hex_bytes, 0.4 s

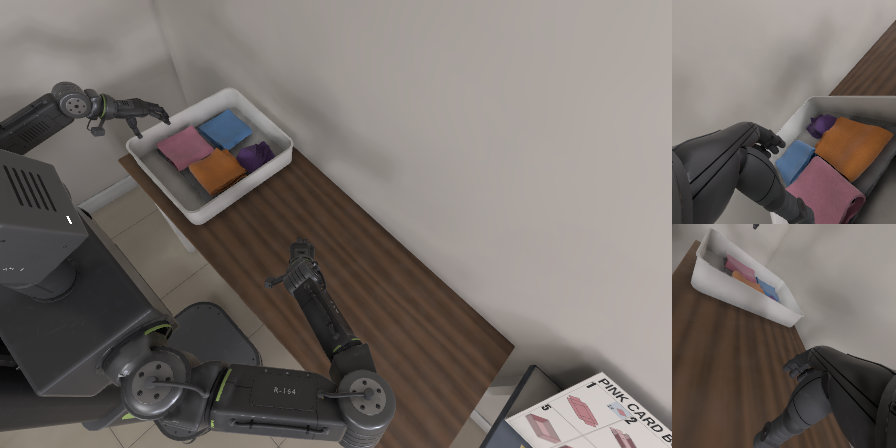R 3 905 339, 0 100 7, -6 -7 100, 78, tips 12 -6 104, 18 85 105, 3 84 105, -10 85 102, -23 84 88. L -432 828 702, 22 97 11, -82 25 -51, 76, tips 12 5 105, 18 -84 106, 3 -84 105, -11 -84 103, -23 -81 89. Base. Camera 1828, 11 89 45, 99 -13 0

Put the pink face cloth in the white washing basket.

8008008008008008000B580080080080080080080080080080080080080080080088681672B7FC7D683E00D7FF82D8018017D88007FF7D380B7FF7D57FE7F77D77E7800800800
